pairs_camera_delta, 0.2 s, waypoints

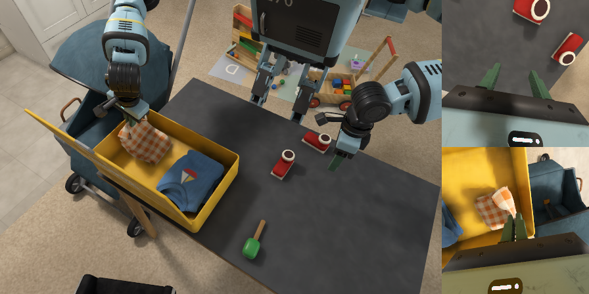R -283 -80 865, -22 44 87, -83 -56 8, 4. L 322 31 774, -5 63 78, 45 -68 58, 60. Base. Camera 806, 0 -57 -82

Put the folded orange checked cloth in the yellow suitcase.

R: position x=-5 y=+5 z=+12 rotation rx=+0.3 ry=-0.6 rz=+0.3 grip=+2 | L: position x=+0 y=+0 z=+0 rotation rx=+0.0 ry=-0.1 rz=+0.1 | base forward=+0 left=+0 turn_left=+0.0
